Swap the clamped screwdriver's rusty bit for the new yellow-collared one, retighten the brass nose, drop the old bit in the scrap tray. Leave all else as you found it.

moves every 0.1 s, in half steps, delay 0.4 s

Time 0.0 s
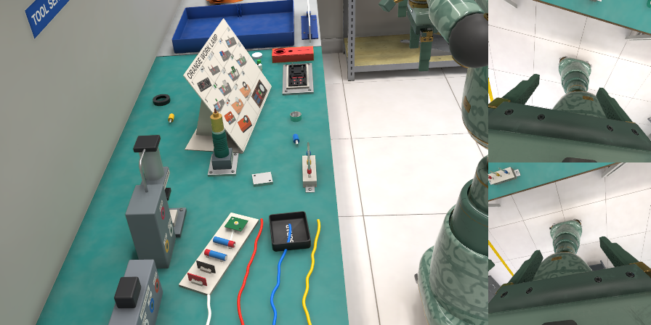C536 R586650610501600500508500600110e599611679 L583655545500600499508501600110e586614474

hold
B501500499
B504500498
R500500500 L500500500 B507501496
B511501494
B515501492
B518501490
B521502488
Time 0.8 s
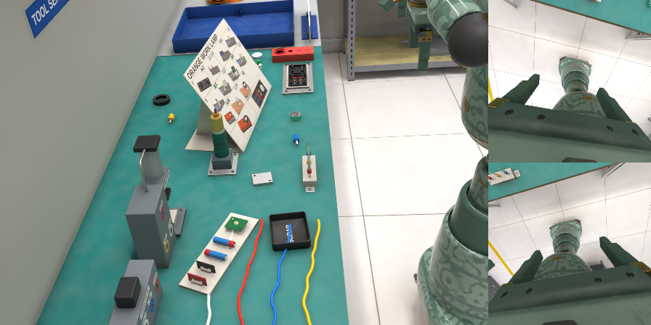C536 R585650611501600500509500600110e598611679 L582655546500600499508501600110e584614475

B523502487
B525502487
B527502486
B528502485
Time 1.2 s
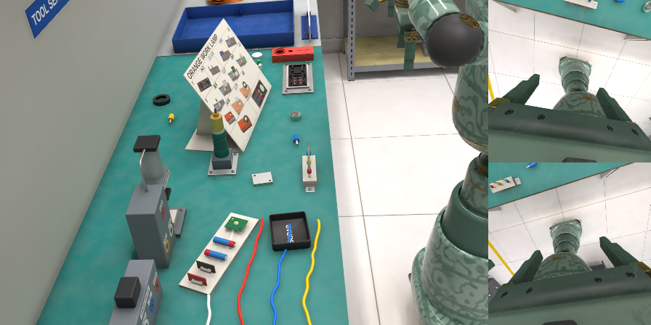C536 R579650613501600500511500599110e595611681 L574655548500600499511501599110e576614476

B528502484
B528502484
L502498500 B527502485
B526502486
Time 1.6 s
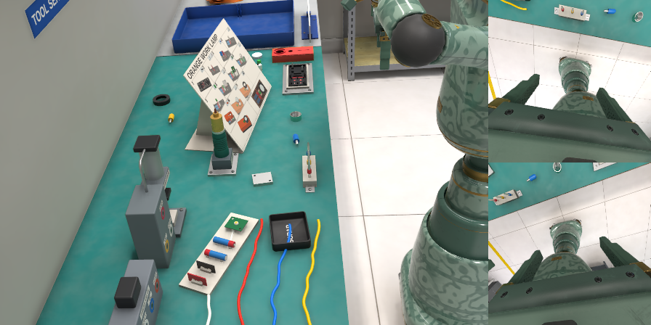C536 R569650617501600500515500599110e589611683 L562655552500600499515501599110e561614480

B525502486
B523502487
B520502489
B517501491
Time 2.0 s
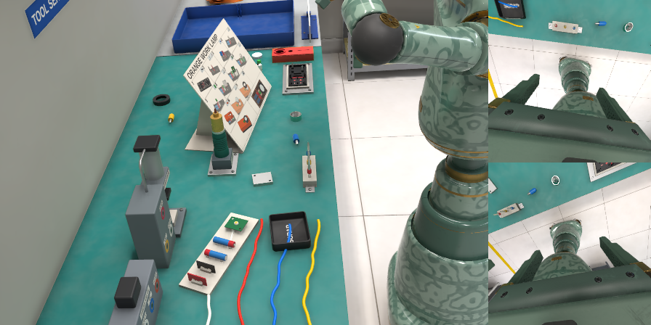C536 R558650622501600500521500598110e580611688 L547655558500600499520501598110e541614487

B514501492
B511501494
B507501496
B504500498
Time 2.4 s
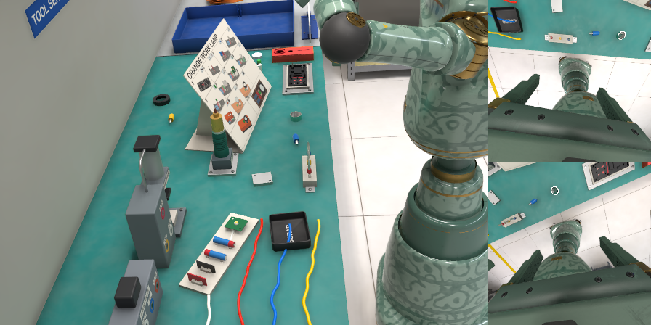C536 R550650626501600500524500597110e575611691 L537655562500600499524501597110e529614491

hold
hold
hold
hold
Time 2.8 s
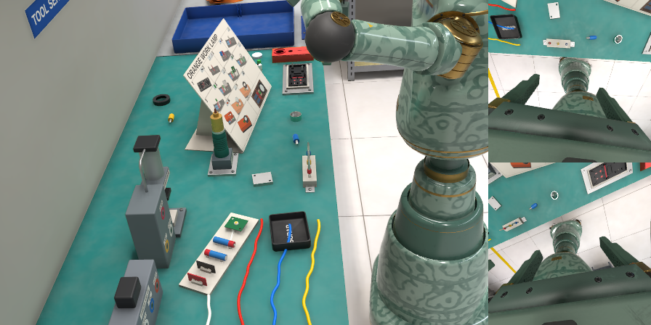C536 R548650627501600500525500597110e573611692 L534655563500600499525501597110e524614493

L498500500500500500460
L492502501500498500460
L478508500500496500460
L460516501500494500475
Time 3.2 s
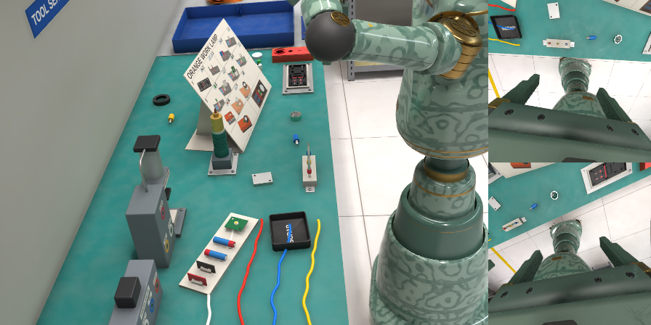C536 R548650627501600500525500597110e573611692 L534655564500600499525501597110e524614493

L436524503500490500500
L415530505500486500500
L403534506500484500500
L399536506500484502500
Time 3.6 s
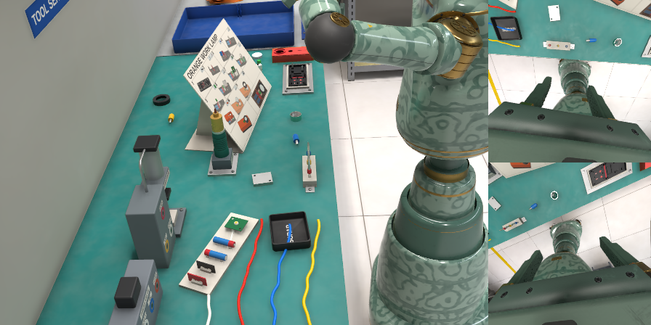C536 R548650627501600500525500597110e573611692 L529657564500600500522500597051e524615493

L395536505500484502500
L393536505500484502500
L395538507500482502500
L395538507500482502500
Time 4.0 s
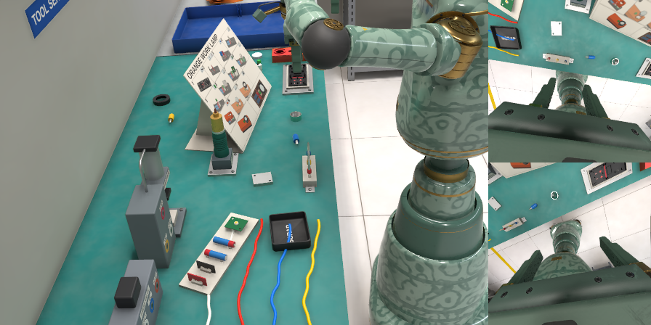C536 R548650627501600500525500597110e573611692 L509664565501600500511500599051e522619495

L395538507500484502500
L395536505500484502500
L403538506500484504500
L413540505500482504500
